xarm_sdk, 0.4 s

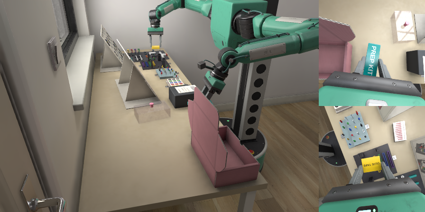R 502 -288 156, 5 29 -96, 99 -12 2, 55. L 418 590 139, 45 -1 -89, -4 -100 0, 38. Base. Camera 706 1473 625, -11 -87 -48, -99 14 -3
right.set_servo_cartesian([501.6, -288.2, 155.8, 179.0, -17.2, 83.6])
right.set_gripper_position(424)
left.set_servo_cartesian([417.6, 590.2, 139.3, -179.7, -27.1, -2.4])
left.set_gripper_position(290)
base.move(0.0, 0.0, 0.0)

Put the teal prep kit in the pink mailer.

right.set_servo_cartesian([449.2, -310.2, 162.7, 179.4, -17.0, 90.4])
right.set_gripper_position(411)
left.set_servo_cartesian([397.2, 688.1, 138.8, -179.7, -26.6, 0.4])
left.set_gripper_position(270)
